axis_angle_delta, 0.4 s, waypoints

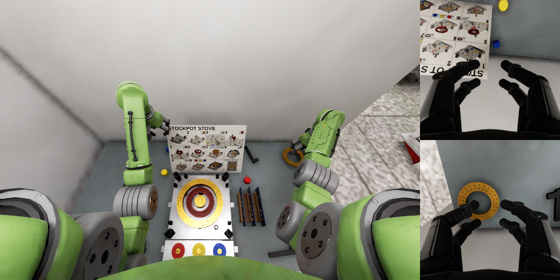R 522 -501 140, 0 0 -100, 0 100 0, 34, tips 19 -25 147, 18 25 147, -18 25 146, -18 -25 146. L 525 229 318, 27 2 -96, -7 100 0, 34, tips 19 25 146, 18 -25 147, -18 -25 147, -18 25 146. Base. Head 0 55. Camera 110 -6 839, 57 0 -82, 0 -100 0

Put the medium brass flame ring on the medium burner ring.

right position: -0.1 0.1 0.1; rotation: 0.91 -0.41 -0.04 0.3; gripper: 3.4; thumb: 0.0 0.1 -0.1; index: 0.0 0.0 0.0; middle: 0.0 0.0 0.0; ring: 0.0 0.1 0.0
left position: -0.1 0.1 0.0; rotation: -0.76 -0.65 0.00 0.2; gripper: 3.4; thumb: 0.0 0.0 0.0; index: 0.0 -0.1 0.0; middle: 0.0 0.0 0.0; ring: 0.0 0.0 0.0
base: 3.6 -3.6 -0.1
